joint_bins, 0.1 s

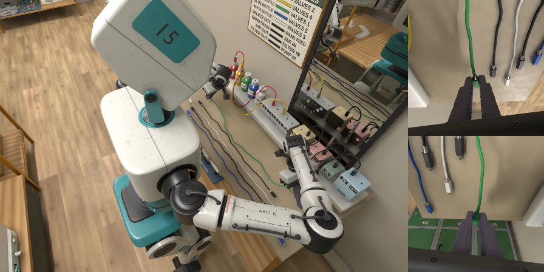R joints 90 44 -102 103 70 -103 -26, 461 -330 85, 3 -50 -87, 100 -6 7, 13. L joints 88 51 -104 102 67 -99 -31, 458 383 63, 0 50 -87, -99 -10 -6, 13. Torso joints 330. Base. Camera -33 -473 942, 29 55 -78, 88 -48 -1

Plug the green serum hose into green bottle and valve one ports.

133 125 132 131 136 130 143 1 133 135 132 130 134 133 131 0 128 128 128 128
